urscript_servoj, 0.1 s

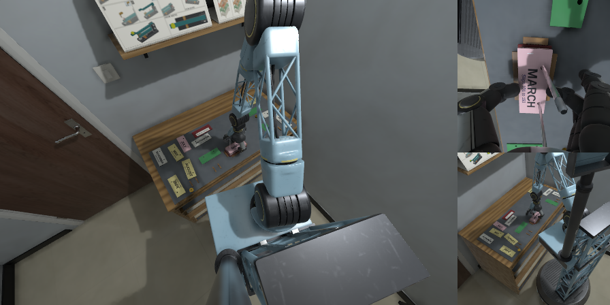R joints 8 42 5 130 -24 7 0, 536 -25 854, 2 1 -100, 95 32 2, 46, tips 0 -37 159, 30 95 176, 0 33 160, -30 97 176. Torso joints 601. Base. Camera 5 184 1736, 48 -14 -87, -28 -96 0
servoj([0.1420, 0.7367, 0.0906, 2.2760, -0.4143, 0.1193, 0.0076])
rq_move(177)
set_thumb([0.000, -0.037, 0.159])
set_index([0.030, 0.095, 0.176])
set_middle([0.000, 0.033, 0.160])
set_ring([-0.030, 0.097, 0.176])
set_torso([0.601])
set_base([0.000, 0.000, 0.0000])

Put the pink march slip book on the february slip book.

servoj([0.1330, 0.7459, 0.0795, 2.2749, -0.4156, 0.1063, 0.0094])
rq_move(202)
set_thumb([0.000, -0.036, 0.159])
set_index([0.030, 0.095, 0.177])
set_middle([0.000, 0.031, 0.160])
set_base([0.000, 0.000, 0.0003])
